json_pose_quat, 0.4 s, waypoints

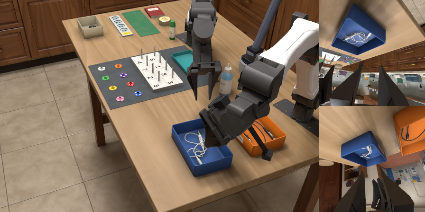R 380 155 125, 34 62 -71, -87 49 1, 38. L 482 325 131, 25 -65 -72, 94 33 3, 38. Camera 984 829 809, -43 -65 -63, -84 55 1
{"right": {"position": [0.380, 0.155, 0.125], "rotation": [0.327, -0.465, 0.798, 0.199], "gripper": 0.038}, "left": {"position": [0.482, 0.325, 0.131], "rotation": [0.312, 0.541, 0.754, -0.206], "gripper": 0.038}}

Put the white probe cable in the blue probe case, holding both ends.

{"right": {"position": [0.375, 0.143, 0.150], "rotation": [0.363, -0.449, 0.788, 0.215]}, "left": {"position": [0.483, 0.336, 0.153], "rotation": [0.356, 0.461, 0.787, -0.206]}}
